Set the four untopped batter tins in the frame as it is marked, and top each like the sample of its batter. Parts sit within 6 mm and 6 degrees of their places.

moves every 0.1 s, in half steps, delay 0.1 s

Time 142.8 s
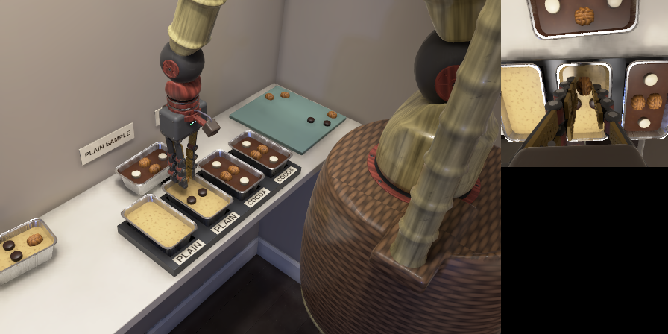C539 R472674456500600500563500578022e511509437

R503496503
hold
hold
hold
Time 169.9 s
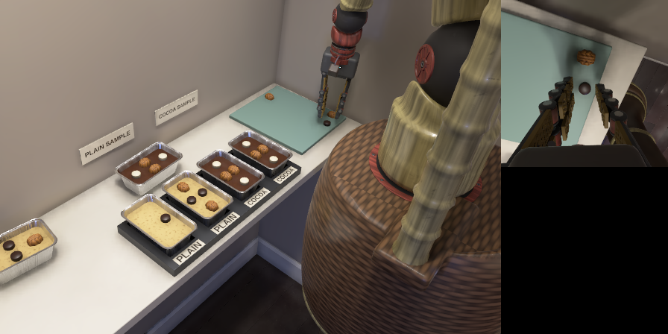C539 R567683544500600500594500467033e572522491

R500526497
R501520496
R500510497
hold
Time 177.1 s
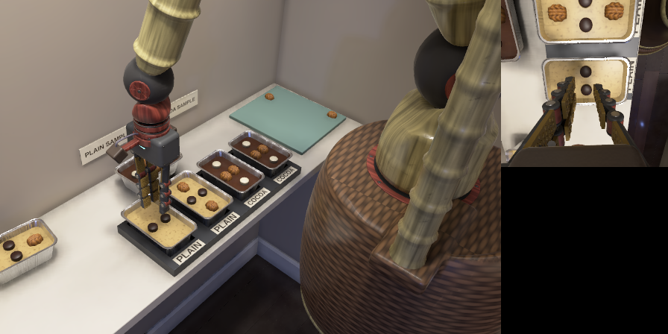C539 R462668431499600500580501440027e508505420

R559502627500464497500
R558506628501464499500
R559506627501464499500
R561504625501464499500
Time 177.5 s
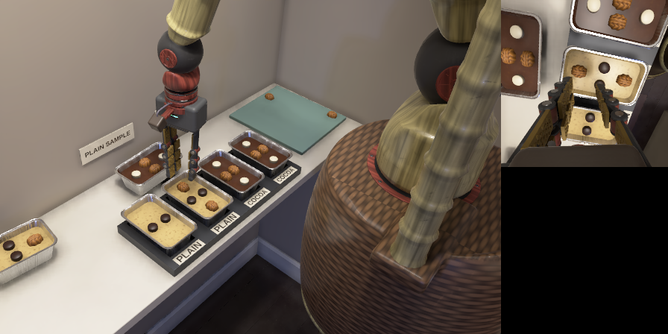C539 R473668456500600499592500461035e514504434

R561504625503464500500
R562508627503464500500
R562508627501464499500
R561506628501464499500
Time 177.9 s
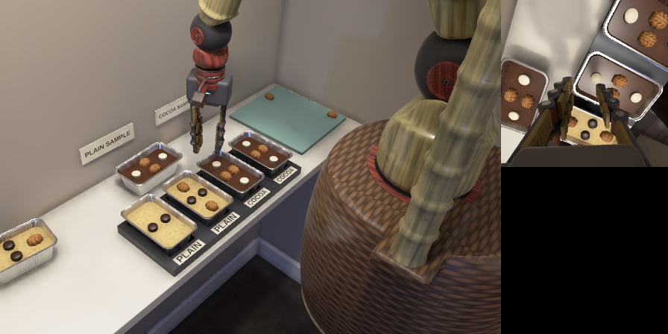C539 R485669482499600499599501486035e522506450

R559506627504464499500
R559506627504464499500
R559508627501464499500
R559512627501464499500
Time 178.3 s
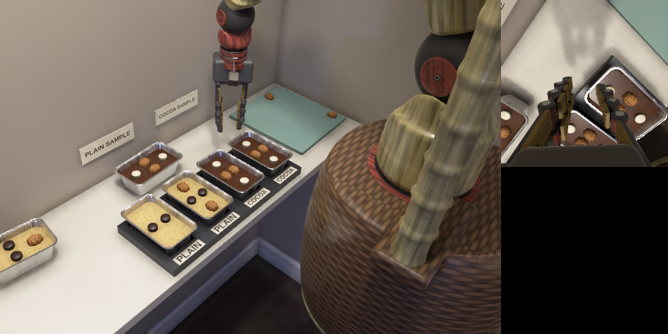C539 R497671509499600499599501511035e529510465

R559516627503464500500
R559518624504466499500
R559518624504466499500
R558520622501464499500
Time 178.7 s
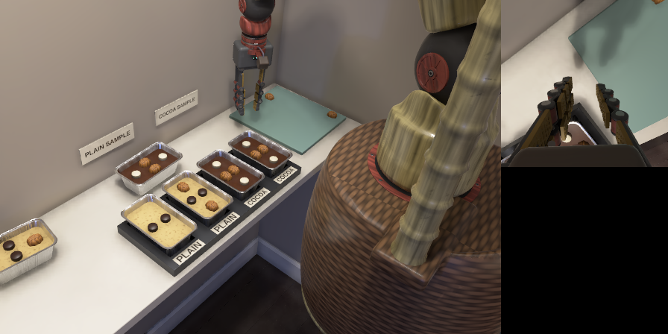C539 R509675535499600499593501536035e537518479

R556520624501464499500
R555520620504466499500
R548518604504470499500
R541514585503474500500
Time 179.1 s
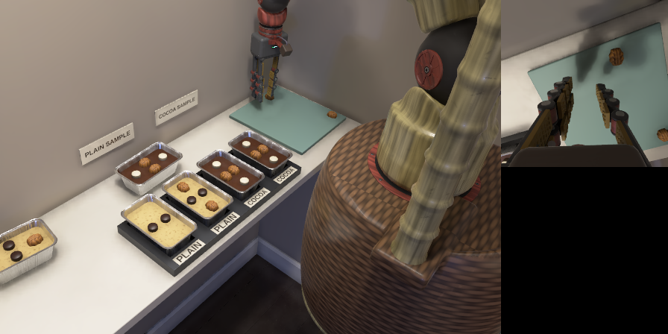C539 R521679560500600499582501558035e545530493

R530508563503482500500
R521504541503488500500
R510500519
hold
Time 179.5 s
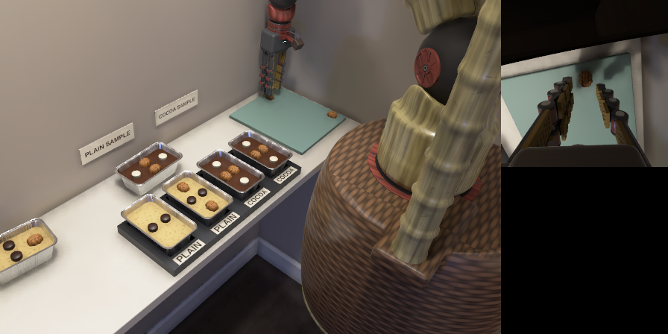C539 R526682573499600499574501567035e549538500

R499496499
R500496497501498499500
hold
hold
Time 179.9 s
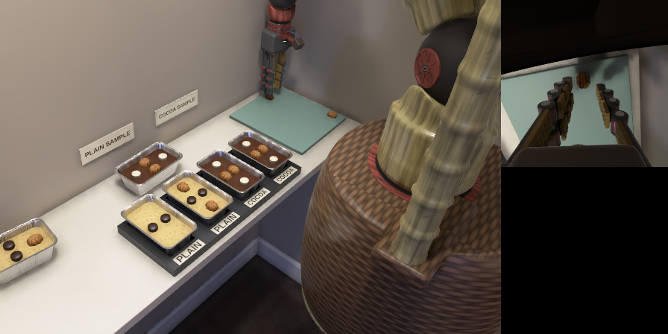C539 R526682573500600500573500568035e549539500

hold
R500496497
R499494496
R497494494
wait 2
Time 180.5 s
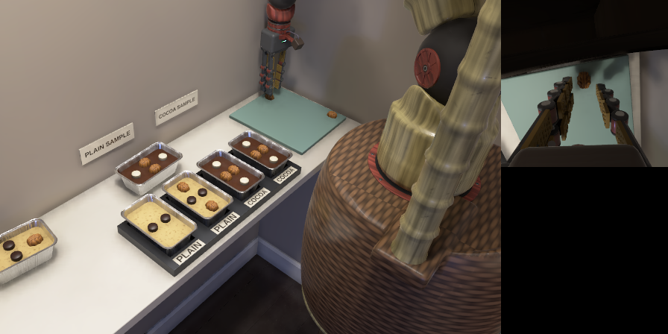C539 R526682573500600500573500568035e549539500

hold
R500504497
R500514497
R501524496
R501526499
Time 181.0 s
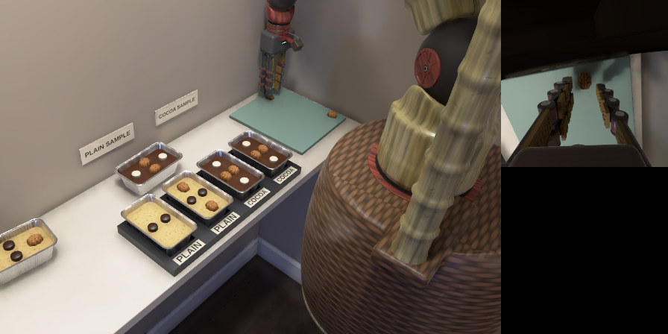C539 R526683573500600500573500568035e549540500

R500520497
R500508497
R501502496
hold
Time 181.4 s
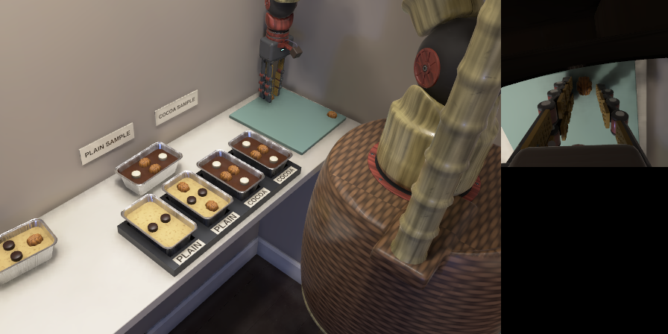C539 R526688573500600500573500568035e549544501

hold
R500496497500500500486
hold
hold
hold
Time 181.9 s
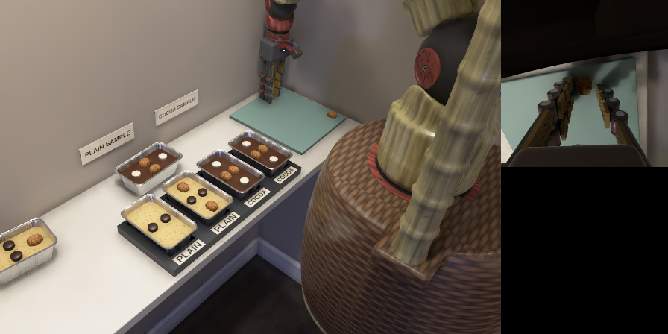C539 R526688573500600500573500568035e549544501

hold
hold
hold
hold
R500480497
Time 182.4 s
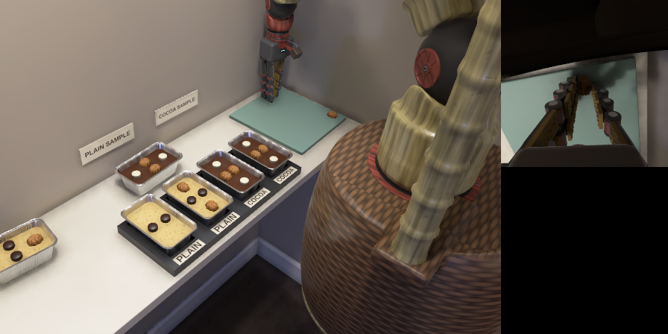C539 R526688573500600500573500568022e549544501

R500460494
R492436483
R482426462
R464442426500498500500
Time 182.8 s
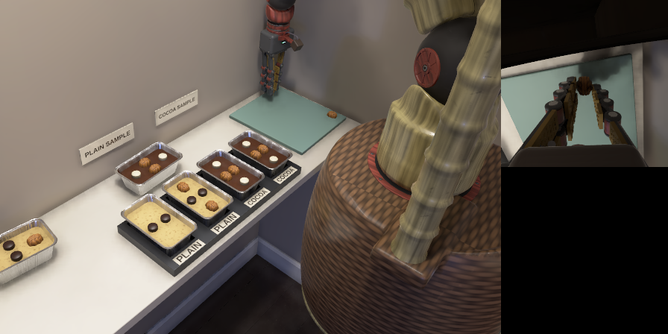C539 R525680571500600500573500568022e549538499

R449468396
R438486379500496500500
R436488380500496500500
R439490380497496500500
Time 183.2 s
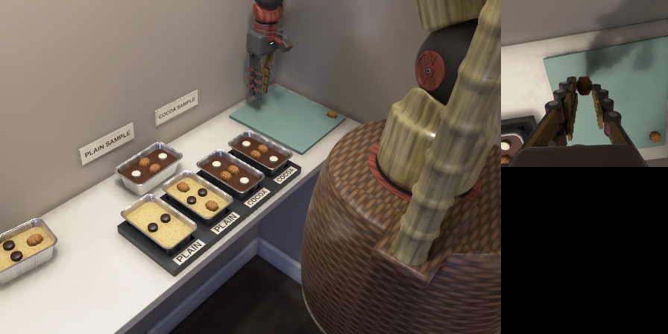C539 R514674550500600501572499570022e543524489

R442490380497496500500
R441490382499496501500
R439490380499496501500
R439492378499496501500
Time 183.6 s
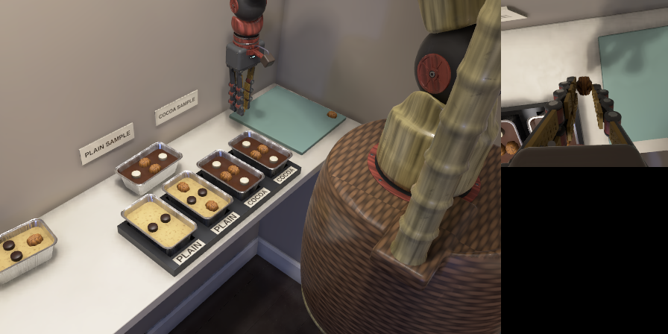C539 R502672526500600501570499571022e535516477

R439494378497496500500
R439496380497496500500
R439498380499496501500
R439500380499496501500
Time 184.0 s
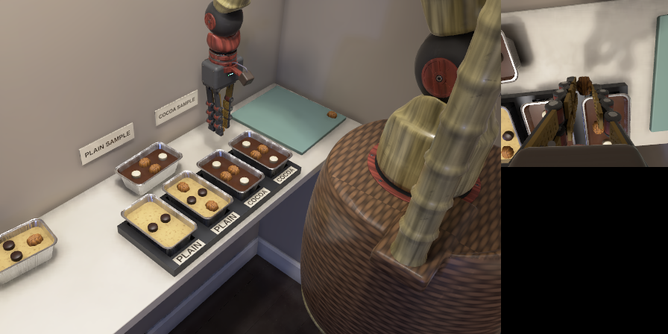C539 R489671501501600501568499573022e526511464

R439502380499496501500
R438502382
R439502380499496501500
R438500382
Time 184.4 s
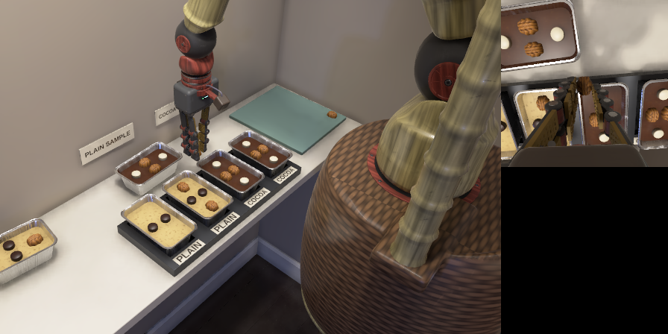C539 R476672476501600501566499575022e516509450

R439500383497496503500
R442502386496496501500
R443502390497496500500
R449500405
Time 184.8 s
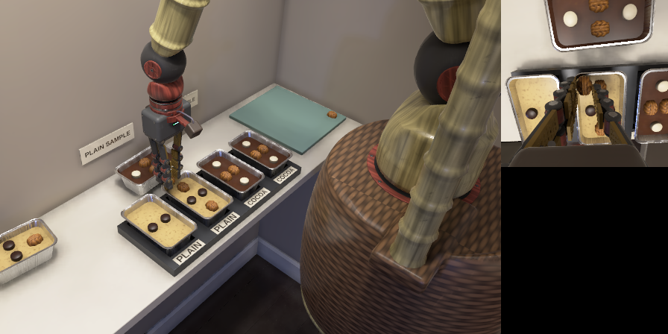C539 R463673451501600501564499577022e508509435

R459498420497498503500
R474498445497498503500
R482498464
R490498484
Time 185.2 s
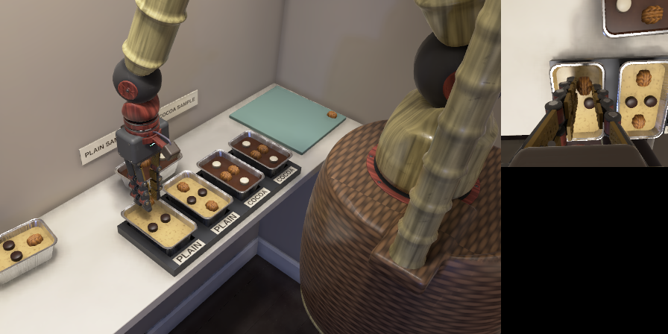C539 R455674436500600501563499578022e503510424

hold
hold
hold
hold
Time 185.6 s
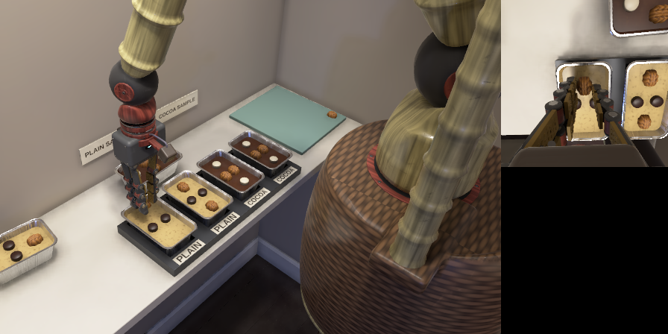C539 R454674435500600500563500578022e502511423

hold
R504496501
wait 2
R504496501
hold
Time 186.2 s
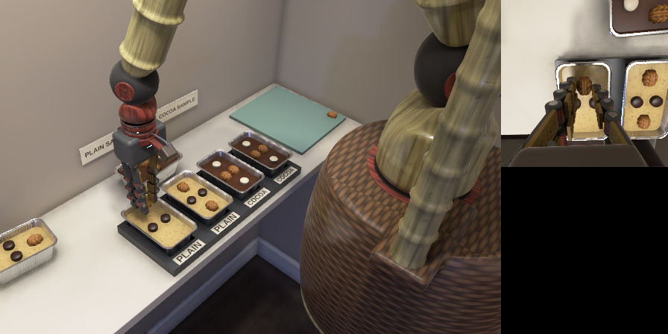C539 R454674435500600500563500578022e502511424

hold
R503506500
R503516500
R503524500
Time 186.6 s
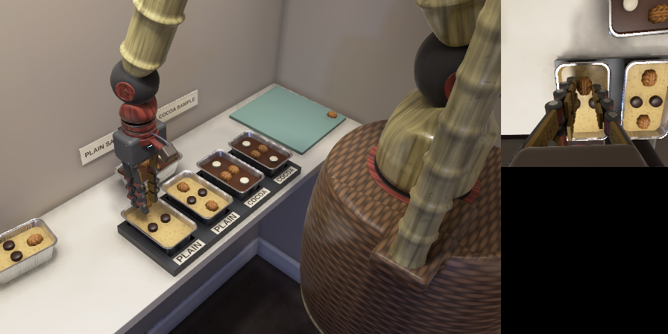C539 R455674435500600500563500578022e502511424

R500526500
R503522500
R503510500500500500506
hold
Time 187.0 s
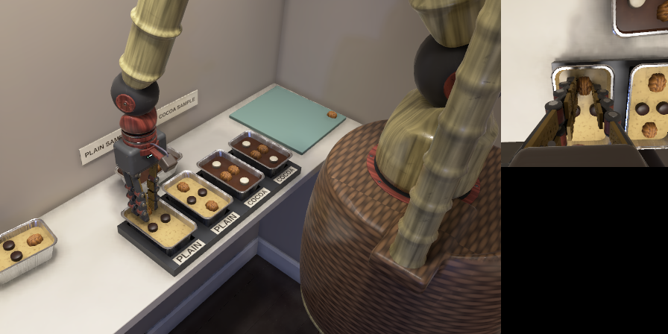C539 R454680435500600500563500578022e499516424

R503498500
hold
hold
R503496500
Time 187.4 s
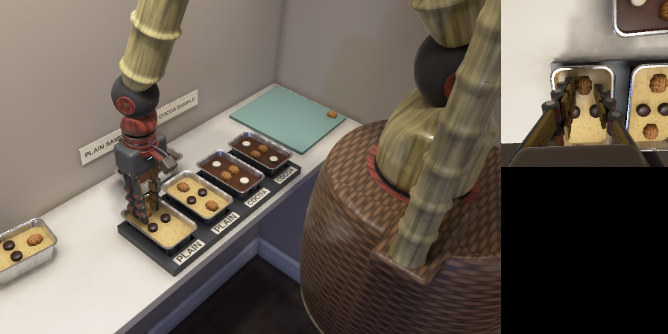C539 R455681435500600500563500578028e499516424

hold
hold
R503478500
R506458503
R514436511
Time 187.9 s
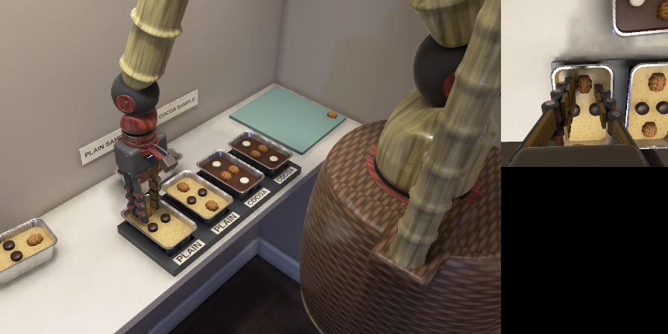C539 R454678435500600500563500578028e500515424

R532430527500498500513
R554450556
R580482582500498500500
R594502593499498499500
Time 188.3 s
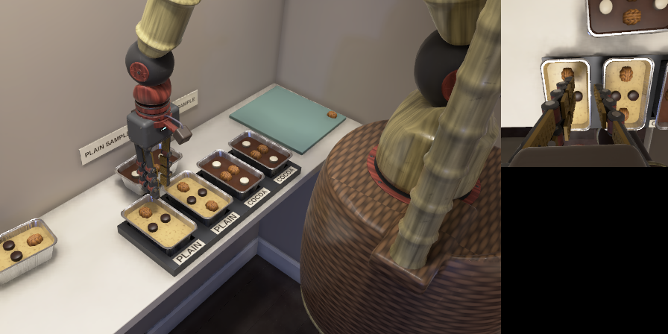C539 R462667443499600500562500578029e508505427

R592504595501496499500
R594506593501496499500
R595504592
R595504592501498499500
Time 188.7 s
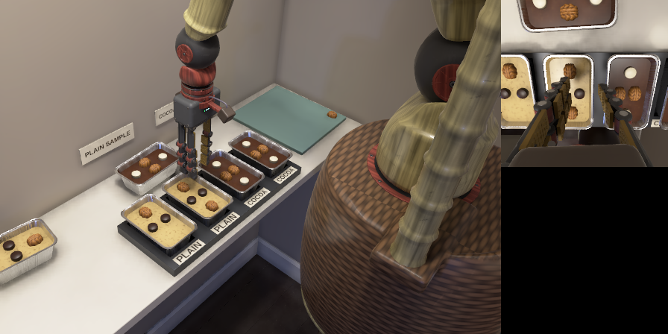C539 R481669463499600499560501580041e517503439

R594504593501496499500
R594504593
R595504595503496497500
R595504595
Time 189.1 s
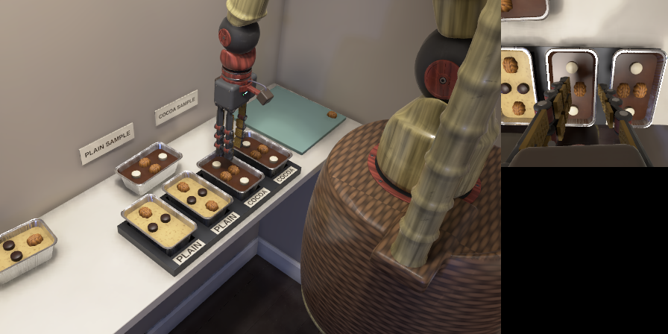C539 R500670482499600499559501581041e528503452

R594506593501496499500
R594504593
R592504595
R592506595503498497500
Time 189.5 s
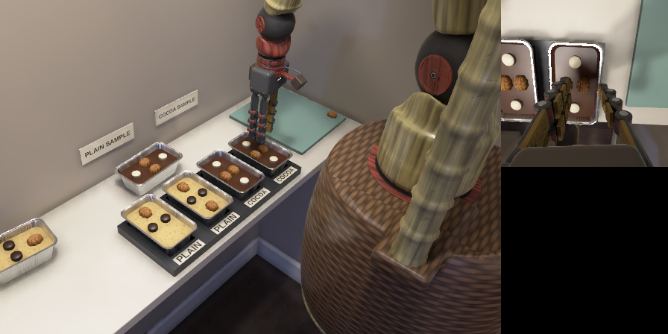C539 R519671502499600499557502582041e540505465

R594512593503496497500
R592516592
R591518590501496499500
R589518592
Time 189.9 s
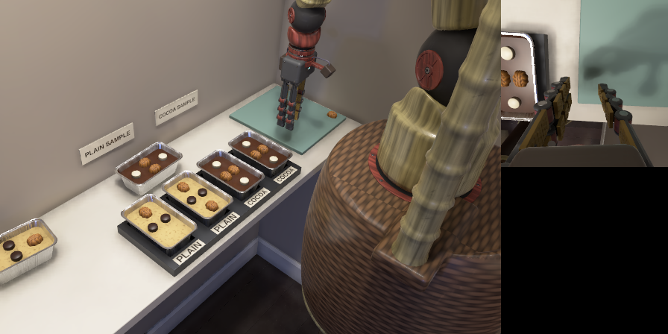C539 R538674521499600499555501583041e552509476

R589518592503496497500
R589520589
R587518586
R577516576501498499500
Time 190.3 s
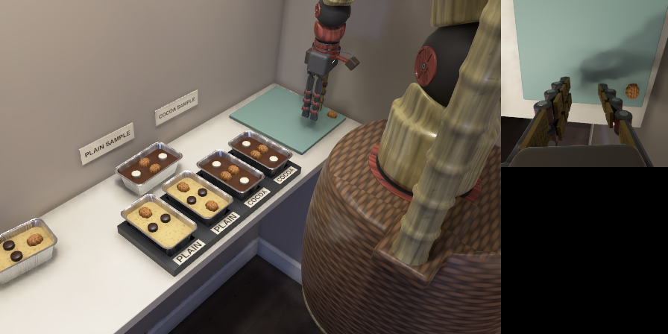C539 R557678540499600499553501585041e564517487

R564512563
R546510544
R529504530504498499500
R514500514
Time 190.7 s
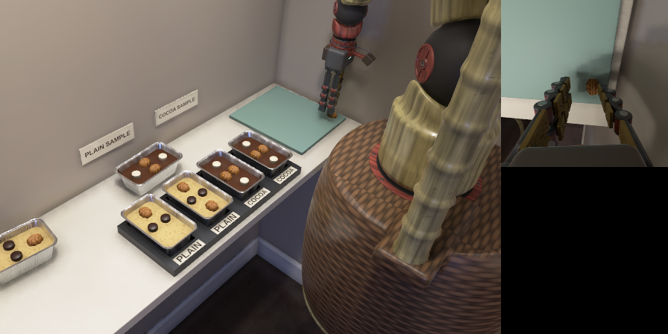C539 R569682553499600499552501585041e573524494

R506498503
hold
hold
hold
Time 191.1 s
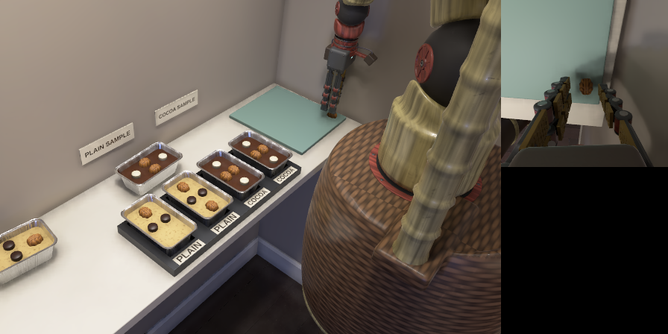C539 R570682554500600500552500586041e574525494

hold
R499496496
hold
R499496496
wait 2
